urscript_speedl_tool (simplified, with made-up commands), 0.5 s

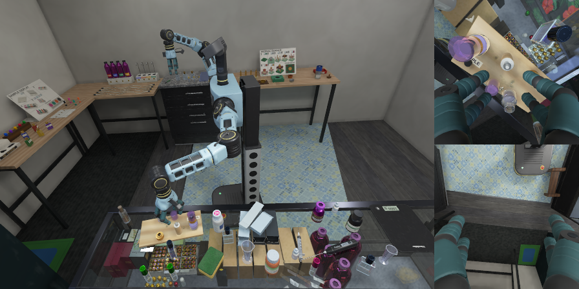R -336 450 1518, 0 100 0, 9 0 -100, 112, tips 19 -66 131, 19 66 131, -19 66 131, -19 -66 131. L -258 764 566, 0 100 0, -66 0 -75, 45, tips 19 30 131, 19 -32 131, -19 -31 131, -19 31 132. Base. Camera 1786, -5 59 81, 100 8 0

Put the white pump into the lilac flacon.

right: speedl(in_tool([0.000, 0.000, 0.000, 0.00, 0.00, 0.00]), a=5)
right: rq_move(0)
right: set_thumb([0.000, 0.000, 0.000])
right: set_index([0.000, 0.000, 0.000])
right: set_middle([0.000, 0.000, 0.000])
right: set_ring([0.000, 0.000, 0.000])
left: speedl(in_tool([0.001, 0.002, 0.068, -0.01, 0.00, 0.00]), a=5)
left: rq_move(200)
left: set_thumb([0.000, -0.007, -0.001])
left: set_index([0.000, 0.014, -0.003])
left: set_middle([0.000, 0.013, -0.003])
left: set_ring([0.000, -0.015, -0.004])
set_base([0.000, 0.000, 0.000])
